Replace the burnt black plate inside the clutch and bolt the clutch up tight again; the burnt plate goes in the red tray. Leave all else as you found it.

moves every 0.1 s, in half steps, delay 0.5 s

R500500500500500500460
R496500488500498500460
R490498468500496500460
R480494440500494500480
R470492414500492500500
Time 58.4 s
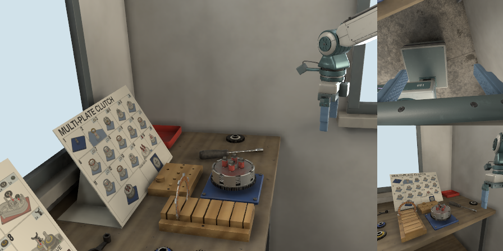C521 R591603505499600500552500586110e632516433

R464492396500490500500
R462492388500490500500
R460490386498490500500
R460490384498490500500
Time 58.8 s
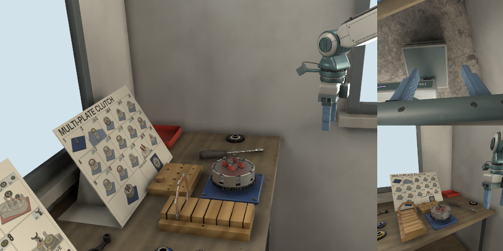C521 R590603500499600500550500587070e633515431

R464492394498490500500
R468494408498490500500
R474496430498492500500
R482496452
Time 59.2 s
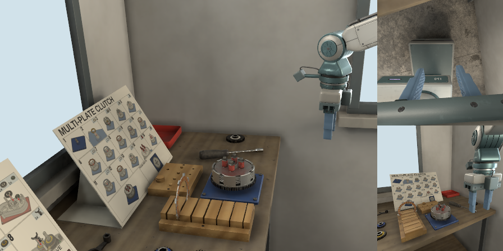C521 R582601478500600501544499590052e641516420

R490498474498498500500
R496498490
hold
hold
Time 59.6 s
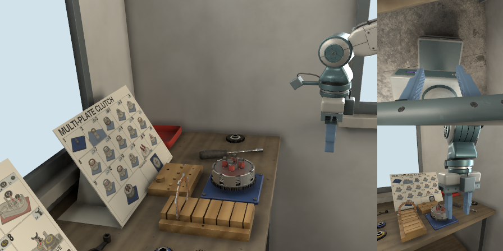C521 R575600456500600501537499593052e648518414

hold
B499500497
B498500489
B496500478
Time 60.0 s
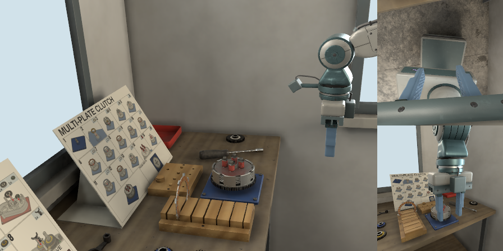C521 R574599451500600500535500594052e649518413

R500500502 B494500466
B493500457
B491500448
B489501440
R502500500 B488501433
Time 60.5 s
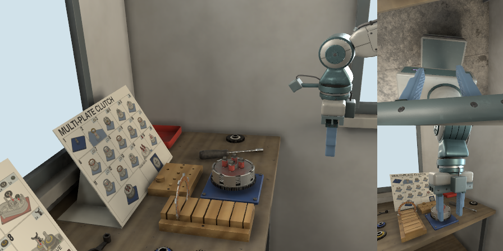C521 R574599452500600500536500593052e650518413

B487501428
B486501424
B486501421
B486501419
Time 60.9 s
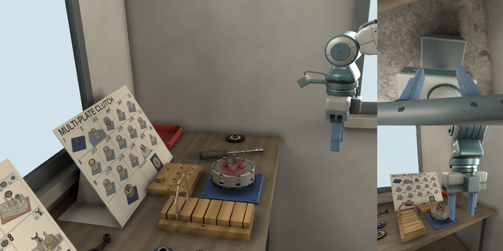C521 R581599459500600500547500588052e651518411

B486501419
B486501421
B486501424
B487501429
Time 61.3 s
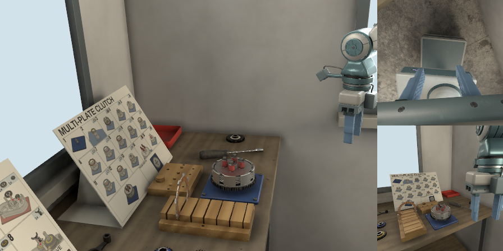C521 R595599468500600500565500576052e653518407

B488501435
B490501443
B491501451
B493501460
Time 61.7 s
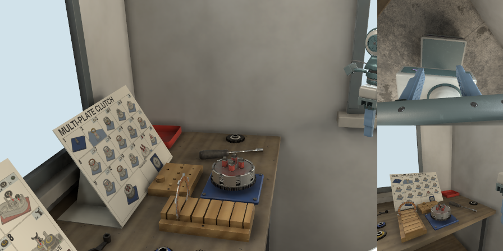C521 R612599475500600500581500558052e654518402

B494501470
B496500481
B499500492
R498500500 B500500493
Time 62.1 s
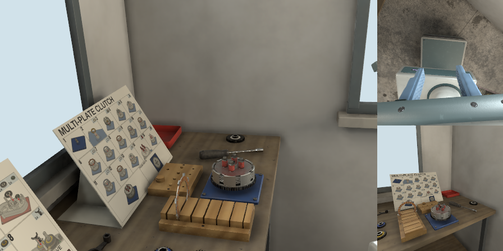C521 R628599477500600500591500541052e654518397

B501500484
B501500468
R502500500 B502500454
B502500442
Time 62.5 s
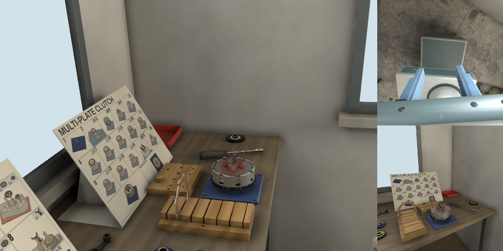C521 R635599477500600500595500532052e654518395

R502500500 B503500435
B503500429
B503500425
B503500424
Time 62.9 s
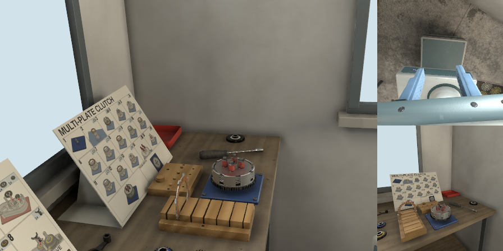C521 R638599478500600500596500528052e654518395

B503500427
B503500433
B502500441
B502500452
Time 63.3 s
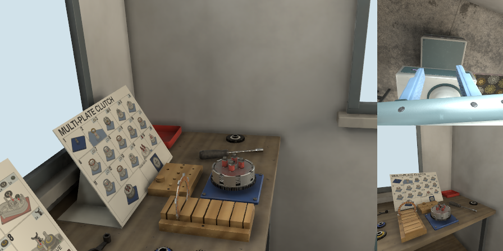C521 R653599482500600500600500509052e652518397

B501500465
B501500479
hold
R498500500 B502500504
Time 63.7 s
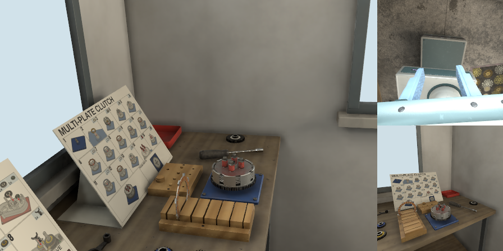C521 R670599482500600500599500488052e651518400

B504500513
B508501520
B511501527
B513501533
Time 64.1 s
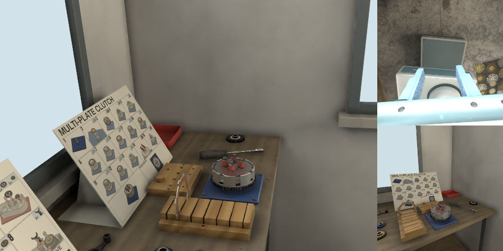C521 R679599481500600500597500476052e651518401

B516501539
B518501545
R500500502 B521501551
B523502557
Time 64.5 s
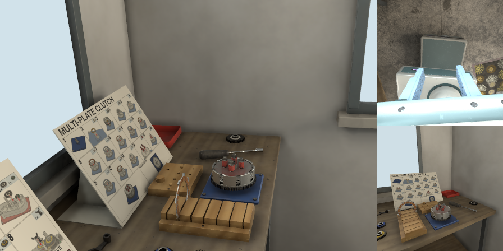C521 R677599483500600500598500479052e652518402

B525502563
B527502566
B529502569
B530502574
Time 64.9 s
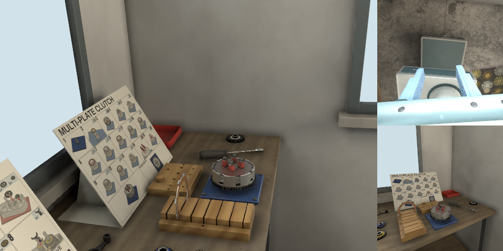C521 R670599491500600500600500491052e654518408

R498500500 B531503578
B531503580
B532503581
B533503581
